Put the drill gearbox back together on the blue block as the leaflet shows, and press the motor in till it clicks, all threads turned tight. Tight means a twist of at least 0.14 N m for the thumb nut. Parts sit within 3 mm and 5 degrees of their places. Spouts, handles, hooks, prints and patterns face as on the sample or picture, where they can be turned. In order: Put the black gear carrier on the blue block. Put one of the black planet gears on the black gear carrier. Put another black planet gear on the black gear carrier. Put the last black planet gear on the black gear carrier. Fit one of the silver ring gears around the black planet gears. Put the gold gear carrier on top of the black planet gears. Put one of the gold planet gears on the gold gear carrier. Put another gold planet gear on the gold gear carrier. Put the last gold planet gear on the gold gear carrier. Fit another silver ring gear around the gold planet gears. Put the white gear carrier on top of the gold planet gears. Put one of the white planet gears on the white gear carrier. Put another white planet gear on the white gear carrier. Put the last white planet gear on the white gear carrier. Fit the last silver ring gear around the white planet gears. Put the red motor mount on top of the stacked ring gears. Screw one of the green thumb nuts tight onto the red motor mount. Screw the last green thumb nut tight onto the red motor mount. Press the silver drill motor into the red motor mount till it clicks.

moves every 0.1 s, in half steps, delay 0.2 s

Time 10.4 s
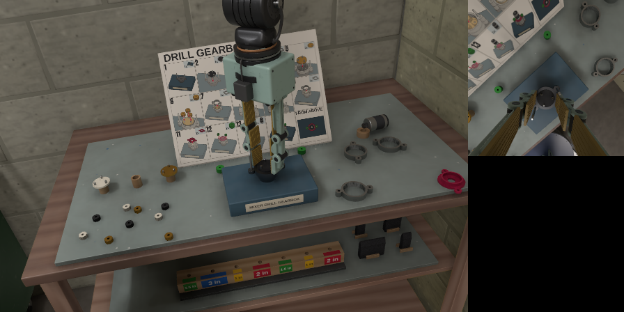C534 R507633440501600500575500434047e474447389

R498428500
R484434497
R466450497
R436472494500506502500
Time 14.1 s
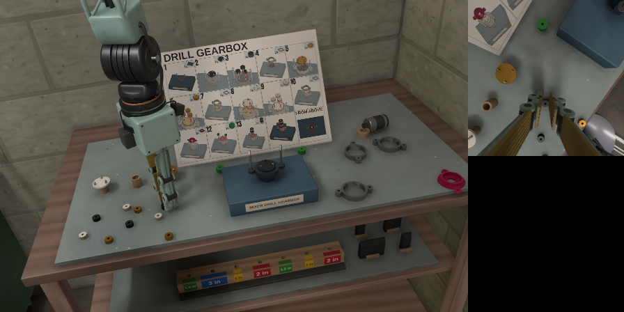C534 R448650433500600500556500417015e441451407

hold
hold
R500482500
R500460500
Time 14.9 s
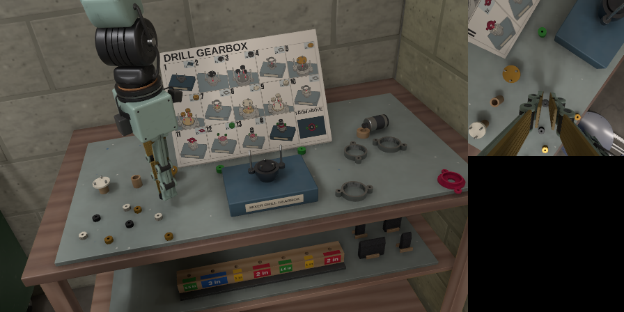C534 R449640433501600501555500417014e440444402

R584418510498512502500
R604440512498512500500
R618466513498512498500
R624478514498514498500
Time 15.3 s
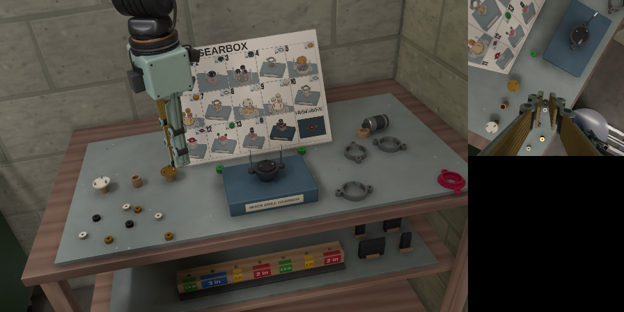C534 R460621434499600501550501413014e444430386

R628486515501514496500
R626488512501512496500
R620492511501512496500
R616502512501510496500
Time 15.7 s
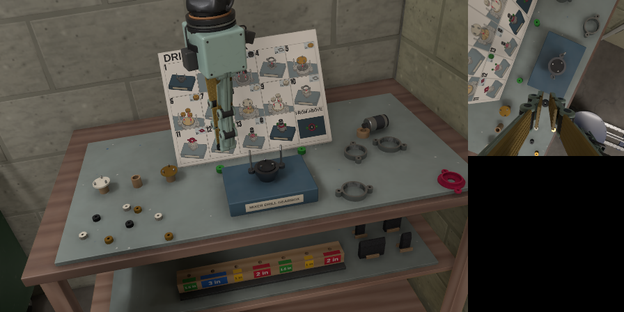C534 R489615437498600500540500408014e458431381

R592518510501506496500
R564534506
R532554504
R510564502
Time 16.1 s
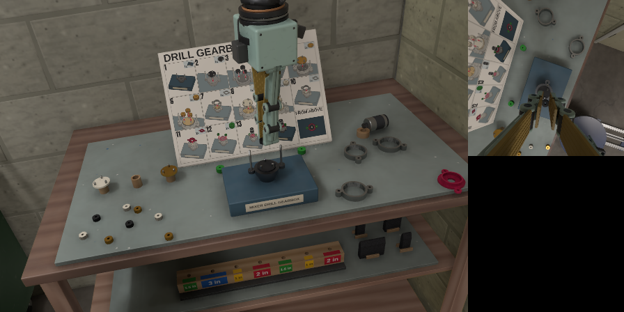C534 R510616439498600500534500406014e471437380

R500554500
R498534500
R498516500
hold
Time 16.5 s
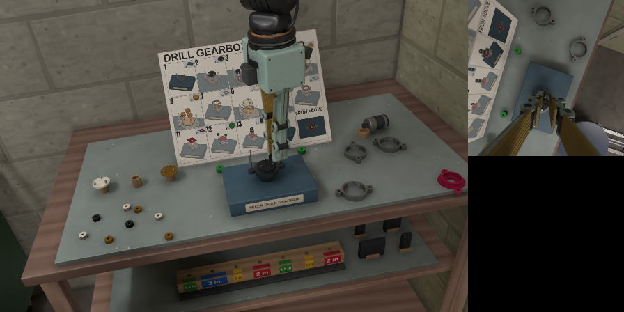C534 R513627440500600500535500406014e476444385

hold
hold
hold
R502504500
R502506500
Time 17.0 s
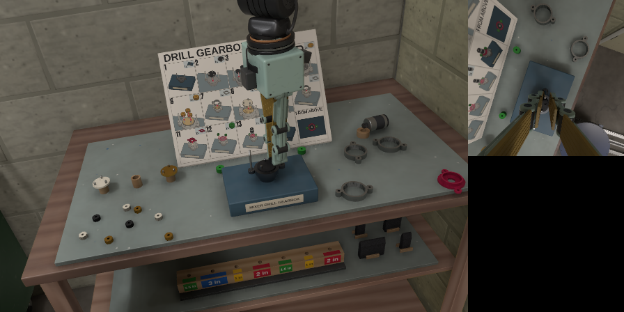C534 R513629440500600500535500406014e477445386

R500508502
R498508500
R500508500
R500508500
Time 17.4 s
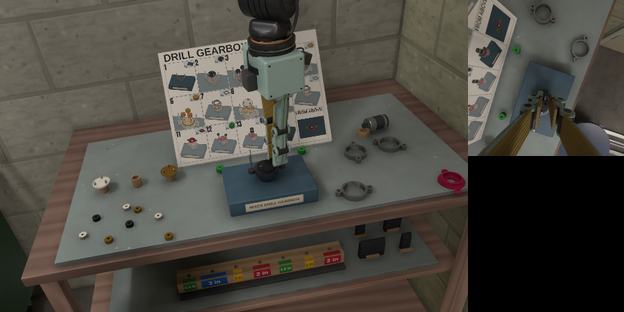C534 R513630440500600500535500406014e477446387

R500508500
R500506500
R500504500
hold
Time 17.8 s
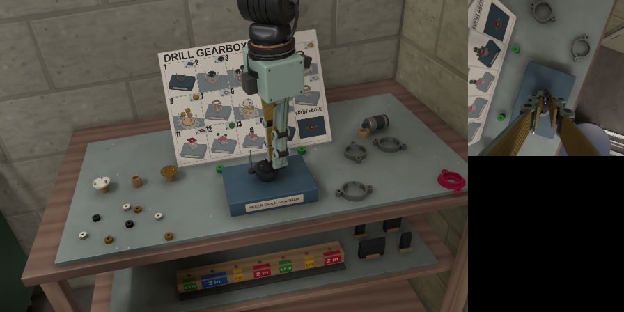C534 R513632440500600500535500406014e478447387

hold
R500502500500500500510
R500502500500500500504
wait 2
R498488500
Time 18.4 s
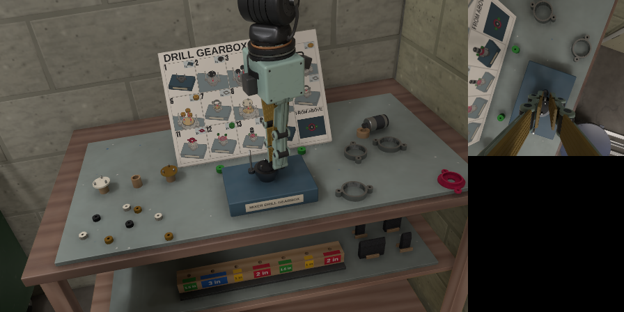C534 R513632440500600500535500406015e478447388

R498470500
R500448500
R500430500
R484430497
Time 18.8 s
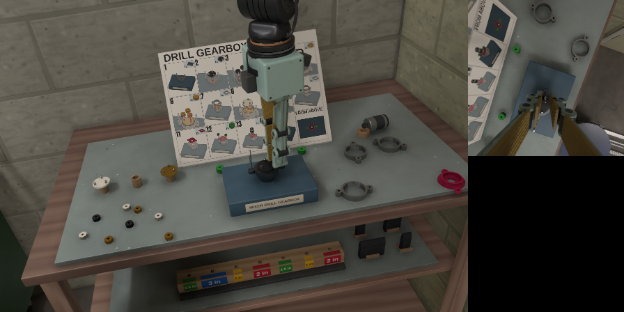C534 R513629440500600500535500406019e477445386

R459448490498496500500
R430476484498482500509
R400494479498464500500
R380508477500450500500
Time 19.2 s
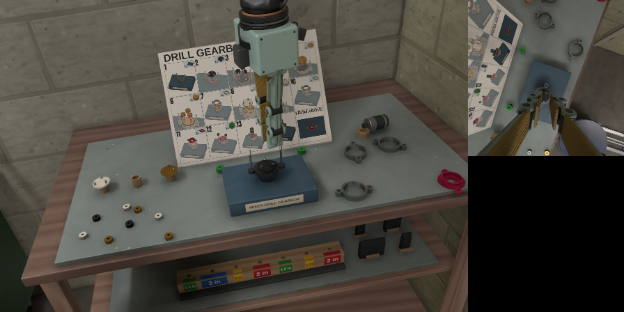C534 R509616439500600501536500407019e470436380

R374514476500442502500
R375518472497438504500
R375520472497436504500
R373520473497436504500
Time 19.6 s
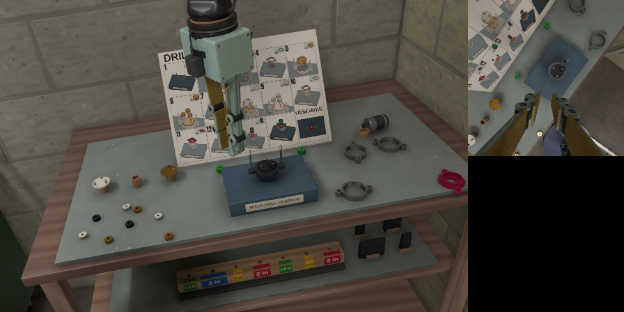C534 R485616434502600501565500424028e457430380

R373520473497438504500
R375522474497438504500
R377526472499436504500
R385542475499440504500
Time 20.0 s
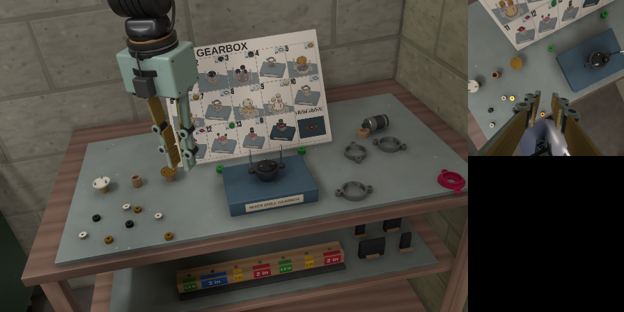C534 R458620428502600501592498461028e442427384

R396562478497444504500
R420580484497456504500
R451584488499474504500
R481572494499490504500
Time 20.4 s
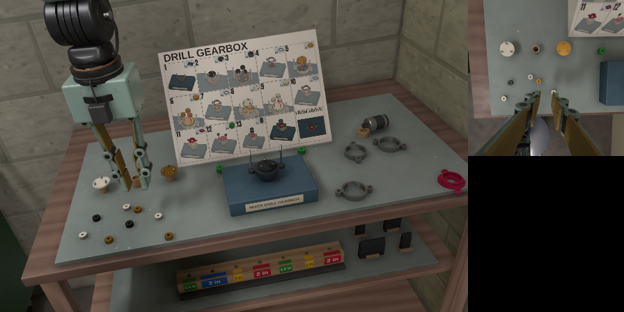C534 R434629423502600501600498505028e427431392

R494550497499498504500
R498528500
hold
hold
